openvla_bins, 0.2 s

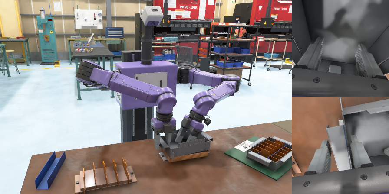R 69 206 954, -4 95 31, 93 -8 36, 39. L 163 208 994, -42 90 14, 36 30 -88, 62. Base. Camera 560, 2 -95 -32

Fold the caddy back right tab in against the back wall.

128 128 128 128 128 128 105 128 128 128 128 128 128 170 128 128 128
